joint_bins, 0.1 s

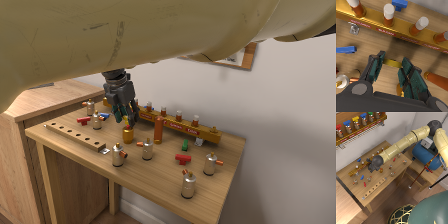R joints 100 15 70 110 72 67 -96, 666 157 811, 33 9 -94, 28 -96 0, 45. Torso joints 561. Camera 283 -379 1131, 68 61 -40, 70 -71 9

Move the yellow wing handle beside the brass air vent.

128 128 127 128 127 128 128 82 128
